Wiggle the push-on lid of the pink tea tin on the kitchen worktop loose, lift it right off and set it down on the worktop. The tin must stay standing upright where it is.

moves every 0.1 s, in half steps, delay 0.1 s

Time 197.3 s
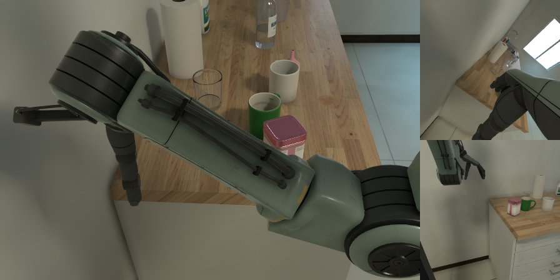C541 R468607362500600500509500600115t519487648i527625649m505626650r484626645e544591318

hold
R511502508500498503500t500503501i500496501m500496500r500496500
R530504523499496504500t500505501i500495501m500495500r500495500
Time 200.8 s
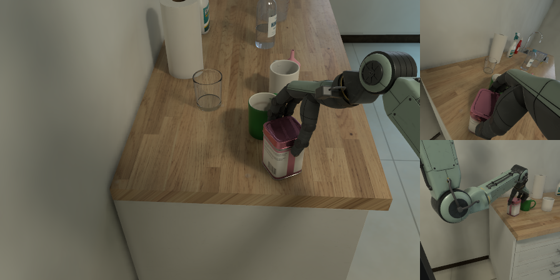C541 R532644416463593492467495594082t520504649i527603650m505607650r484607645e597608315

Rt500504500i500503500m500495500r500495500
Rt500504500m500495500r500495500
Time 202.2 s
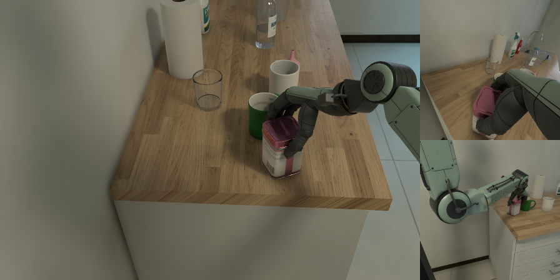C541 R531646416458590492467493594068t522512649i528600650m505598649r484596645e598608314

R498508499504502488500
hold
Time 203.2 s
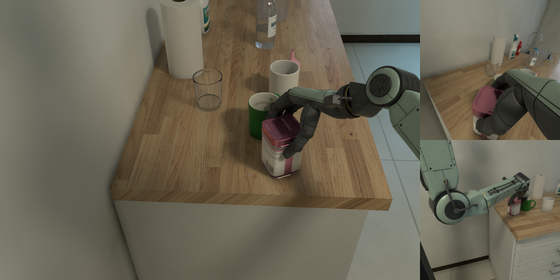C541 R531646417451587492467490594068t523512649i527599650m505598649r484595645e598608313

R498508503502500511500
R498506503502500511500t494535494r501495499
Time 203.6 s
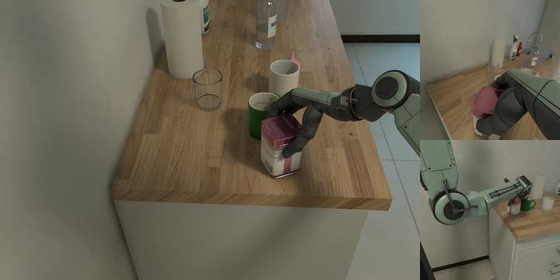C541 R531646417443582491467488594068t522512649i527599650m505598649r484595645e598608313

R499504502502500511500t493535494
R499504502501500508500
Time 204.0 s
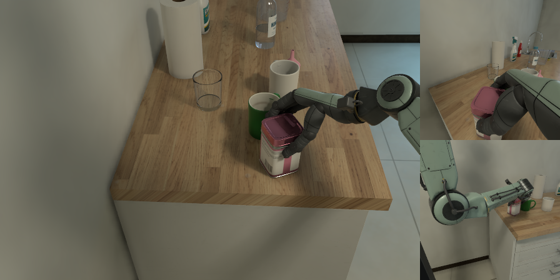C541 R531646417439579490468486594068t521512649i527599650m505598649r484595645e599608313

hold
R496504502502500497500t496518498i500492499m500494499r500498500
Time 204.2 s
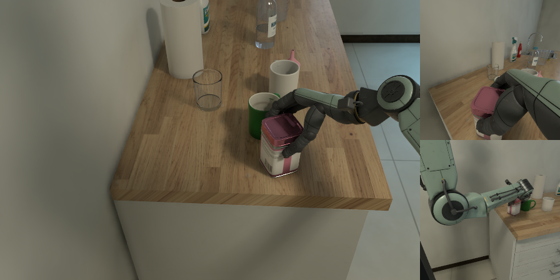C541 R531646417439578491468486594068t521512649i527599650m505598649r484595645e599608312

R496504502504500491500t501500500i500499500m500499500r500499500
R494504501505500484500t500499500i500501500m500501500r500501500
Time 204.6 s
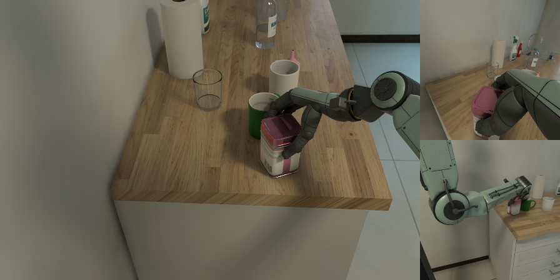C541 R530646418447584492467488593072t522509649i527601650m505599649r484596645e598608313

R494494498504502471500t499500500i500501500m500501500r500502500
R494490498504502471500t499496500i500505500m500505500r500505500
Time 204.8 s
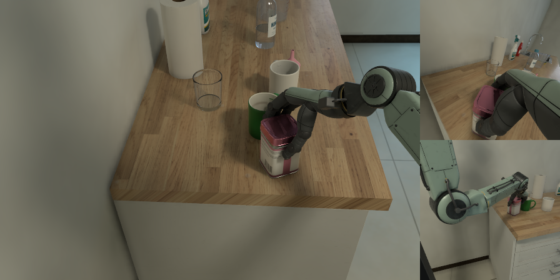C541 R530646418457590494466490594073t522509649i527601650m505599649r484597645e598608313

R496488499504502468500t499493500i500508500m500510500r500511500
R496486499504502468500t499492500i500509500m500512500r500513500
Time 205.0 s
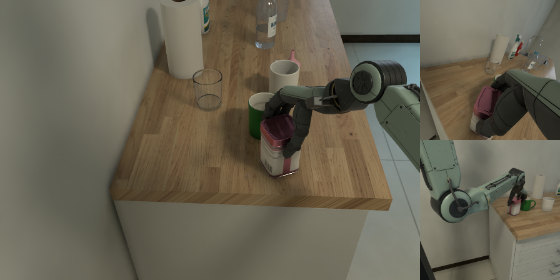C541 R530645417467594496466492594077t521507649i527604650m505602650r484599645e597608314

R494482498504502468500t499495500m500507500
R495480496503502470500t499498500i500502500
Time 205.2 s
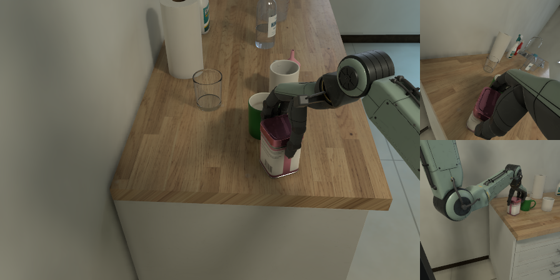C541 R530644417476597497466494594087t521503649i527609650m505608650r484607645e596608316

R495480496503502472500t499500500
R497486498501500478500
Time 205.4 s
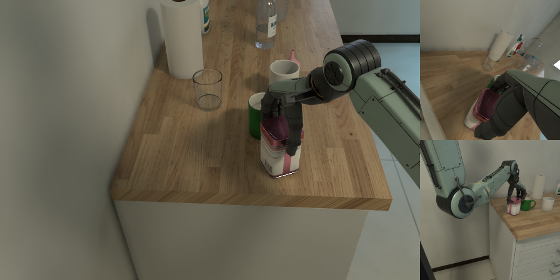C541 R530642417490600499467498594091t520501649i527611650m505611650r484611645e593608319

R498492499501500486500
R500498500502500491500
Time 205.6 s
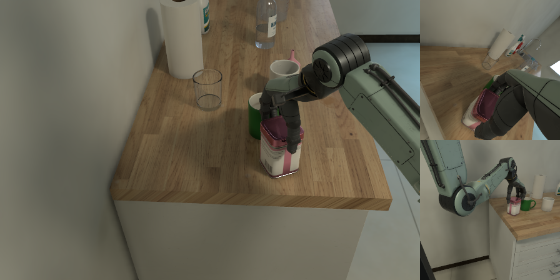C541 R530641417497600500467499594091t520501649i527611650m505611650r484611645e592607321

hold
hold
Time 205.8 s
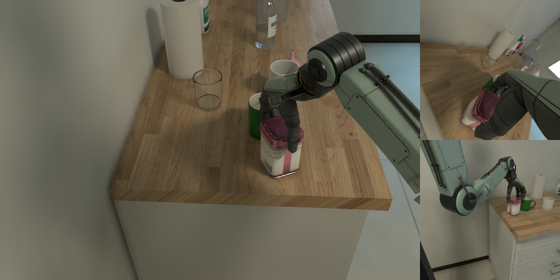C541 R530640417501600500467500594091t519501649i527611650m505611650r484611645e591607321

hold
R498500499499500502500t500504500i500497500m500496500r500496500
R500498497t500505500i500496500m500495500r500494500
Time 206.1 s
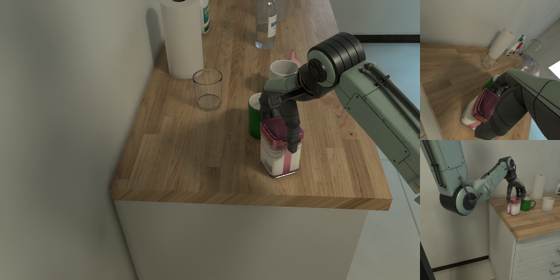C541 R530640417501600500467500594091t519501649i527611650m505611650r484611645e591607321

Rt500505500i500496500m500495500
Rt500505500i500496500m500495500r500494500
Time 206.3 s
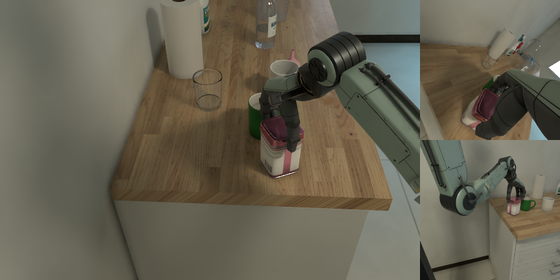C541 R530640416500600500467500594084t520505649i527608650m505608650r484607645e591607321

Rt500505500i500495500m500501500r500495500
R500500500t500505500m500501500r500495500
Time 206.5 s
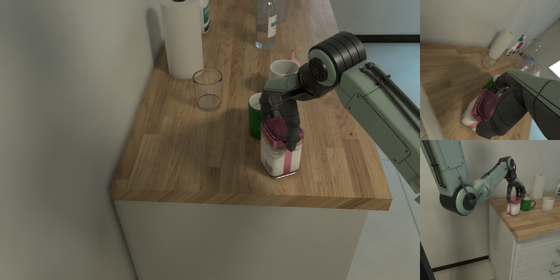C541 R530640416500600500467500594080t520507649i527606650m505606650r484604645e591607321

R500496500t500502500i500499500m500499500r500499500
R500492500t500507500i500497500m500497500
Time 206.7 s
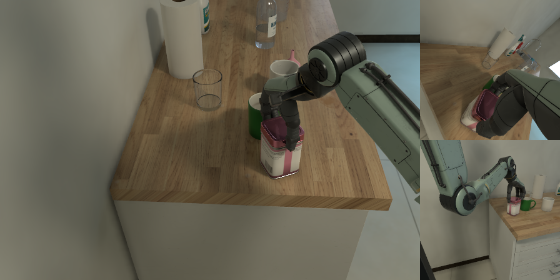C541 R530640416500600500467500594080t520507649i527605650m505607650r484602645e591607321

R500482500t500512500i500494500m500495500r500498500
R500474500t500514500i500493500
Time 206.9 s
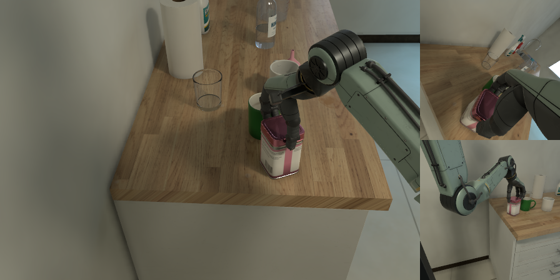C541 R530639416500600500467500594079t520508649i527605650m505606650r484603645e591607321

R500472500t500514500i500492500m500495500
R500476500
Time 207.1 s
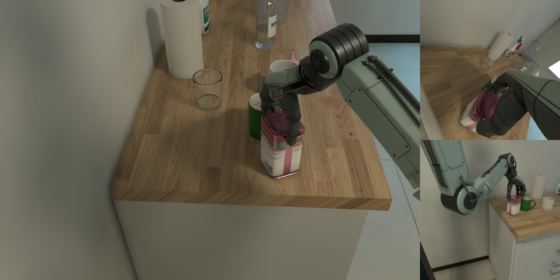C541 R530636416500600500467500594077t520509649i527605650m505605650r484602645e590607322

R500486500
hold
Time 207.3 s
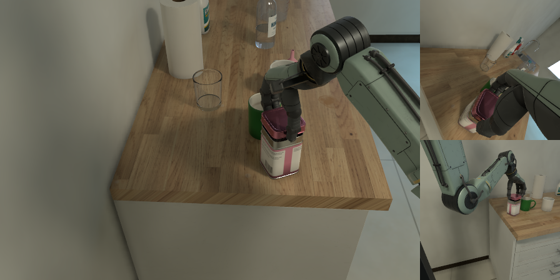C541 R530633416500600500467500594077t520509649i527604650m505605650r484602645e590607323

R500500500
hold
R504500501
R522498507
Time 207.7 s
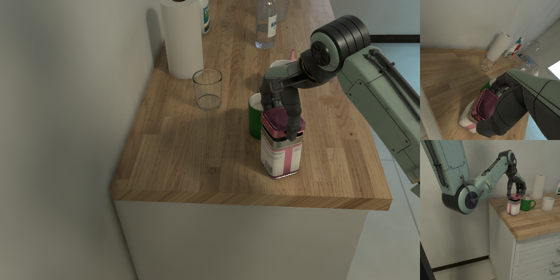C541 R530633416500600500467500594077t520509649i527604650m505605650r484602645e590607323

R546496515
R569496522
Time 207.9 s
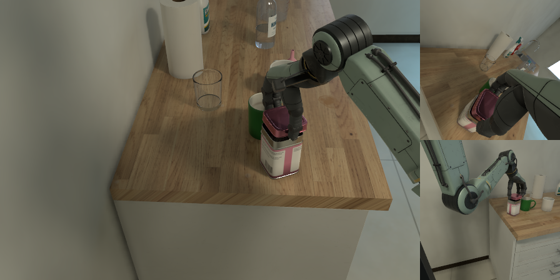C541 R531633417500600500467500594077t520509649i527604650m505605650r484602645e590607323

R582500527
R584514525
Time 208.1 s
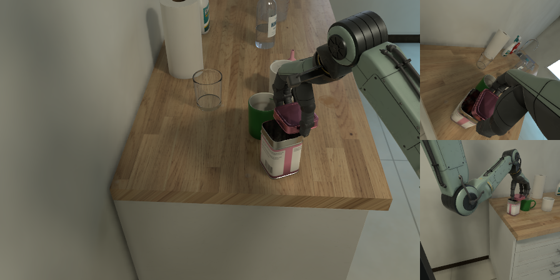C541 R539633419500600500467500594077t520509649i527604650m505605650r484602645e592607322

R574530521
R555554516
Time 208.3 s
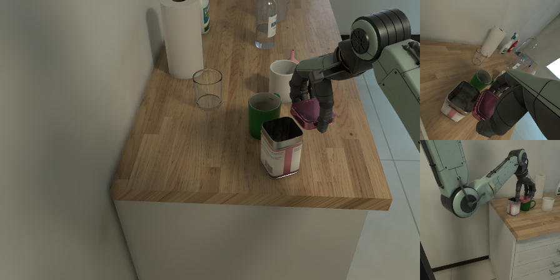C541 R549634422499600500467500594077t520509649i527604650m505605650r484602645e594607321

R538576513t499514499
R521588506
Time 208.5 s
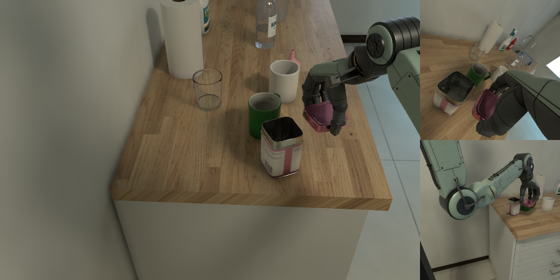C541 R555639424499600500467500594077t520509649i527604650m505605650r484602645e596608320

R504588501
R498576499
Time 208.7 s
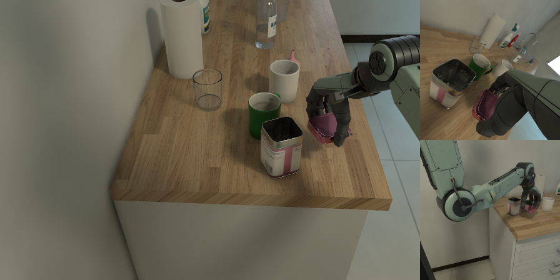C541 R558649425500600499467501594077t520509649i527604650m505605650r484602645e597608318

R498560499
R498540499
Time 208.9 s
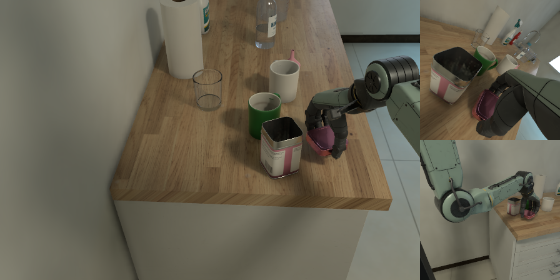C541 R558658425500600499467501594077t520509649i527604650m505605650r484602645e597608316

R498524499
R498514499
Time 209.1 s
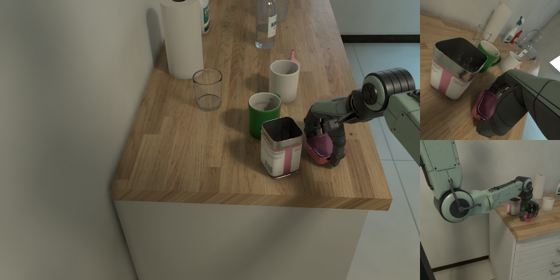C541 R558662425500600499467501594077t520509649i527604650m505605650r484602645e597608316

R500508500
hold
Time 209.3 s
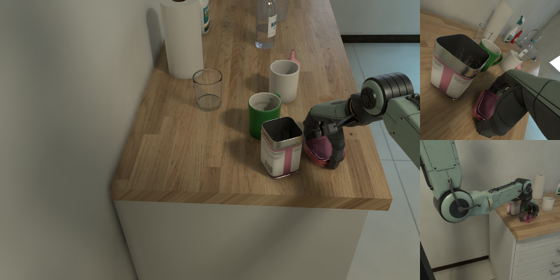C541 R558664425500600500467500594077t520509648i527604650m505605650r484602645e597608316

hold
R500504500t499507500i500496500m500498500r500499500
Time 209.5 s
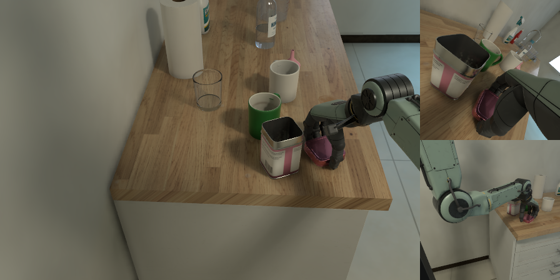C541 R558664425500600501467499594077t520508648i527604650m505605650r484602645e597608316

R500500500t500501500i500500501m500499500r500499500
Rt500499500i500501500m500501500r500501500
R500500500i500501500m500501500
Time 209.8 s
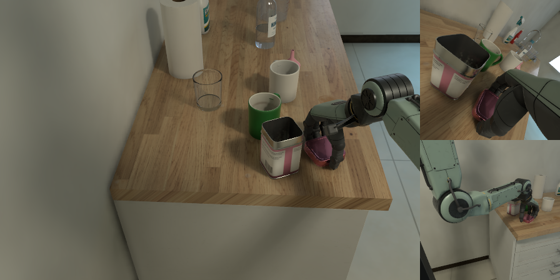C541 R558664425500600500467499594078t520508648i527604650m505605650r484602645e597608316

Rt500499500i500501499m500502500r500502500
Ri500502500m500502500r500502500
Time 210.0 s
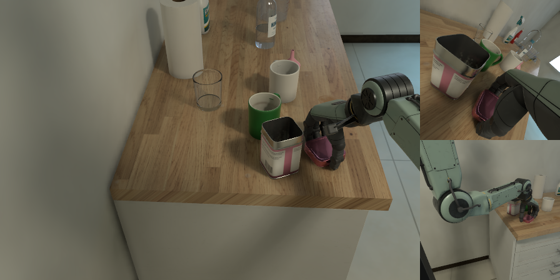C541 R558664425500600500467500594080t520506648i527605650m505605650r484603645e597608316

R500498500t500495500i500505500m500506500r500506500
R500494500t500492500i500508500m500510500r500510500
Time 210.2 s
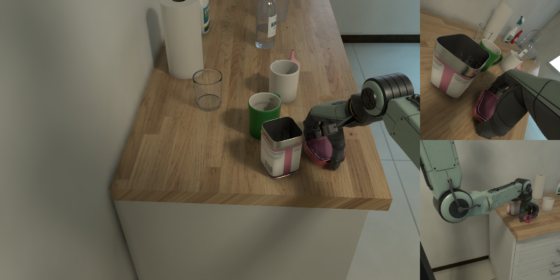C541 R558664425500600500467500594081t520506648i527606650m505606649r484604645e597608316

R500484500t500490500i500510500m500512500r500512500
R500468500i500506500m500506500
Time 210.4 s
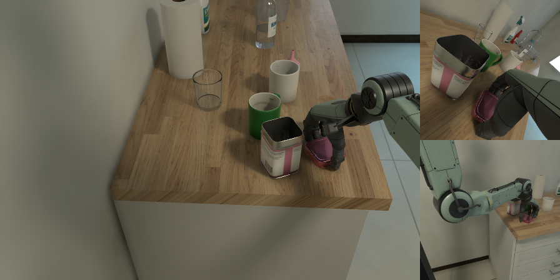C541 R558664425500600500467500594090t520502649i527610650m505611650r484609645e597608316

R499446502
R500428500
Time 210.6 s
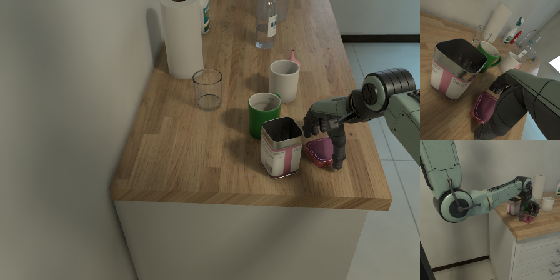C541 R558660425500600500467500594102t520496648i527617650m505618650r484616645e597608316

R500420500
R500422500
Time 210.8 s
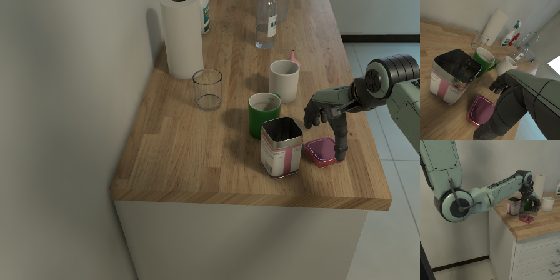C541 R558655425500600500467500594103t520495648i527617650m505618650r484617645e597608316

R500434500
R500450500
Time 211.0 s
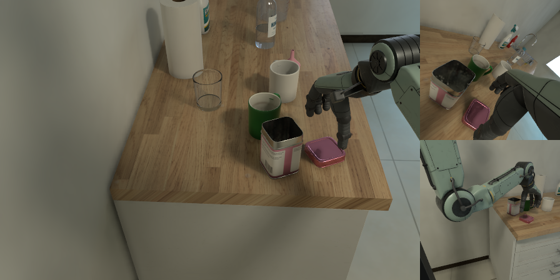C541 R558644425500600500467500594103t520495648i527617650m505617650r484617645e597608318

R500472503
hold
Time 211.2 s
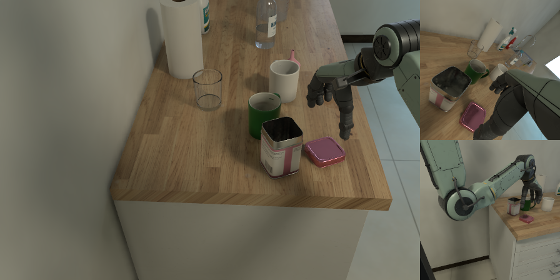C541 R558638425500600500467500594103t520495648i527617650m505617650r484617645e596608320

R500500500
hold
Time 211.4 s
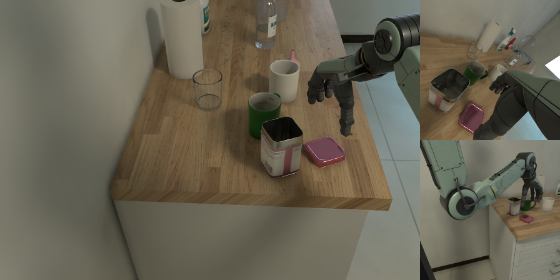C541 R558637425500600500467500594103t520495648i527617650m505617650r484617645e596608320

hold
hold
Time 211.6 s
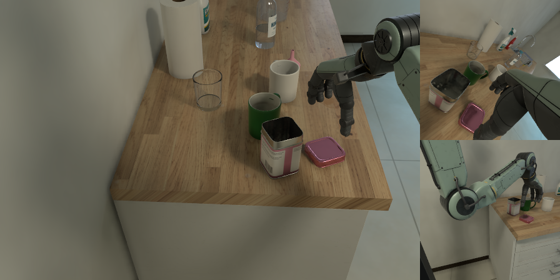C541 R558637425500600500467500594103t520495648i527617650m505617650r484617645e596608320

hold
hold
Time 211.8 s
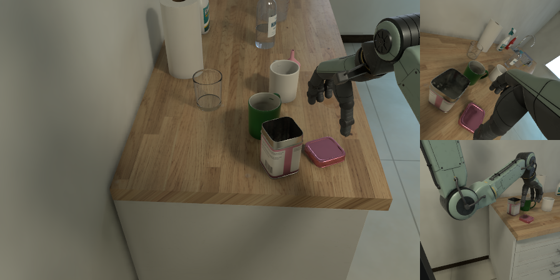C541 R558637425500600500467500594103t520495648i527617650m505617650r484617645e596608320

hold
hold
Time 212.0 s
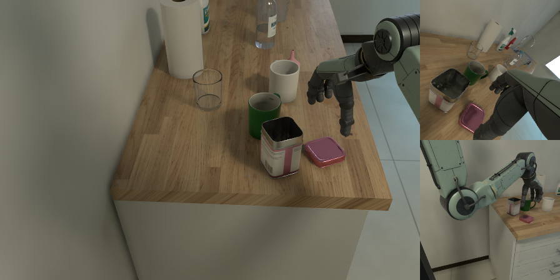C541 R558637425500600500467500594103t520495648i527617650m505617650r484617645e596608320

hold
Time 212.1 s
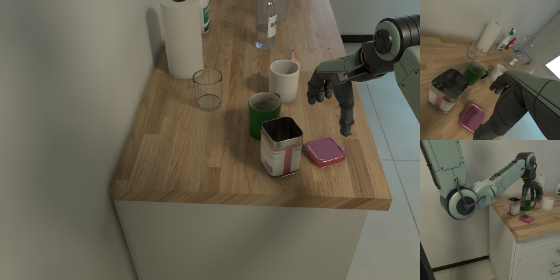C541 R558637425500600500467500594103t520495648i527617650m505617650r484617645e596608320

hold
hold
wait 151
done
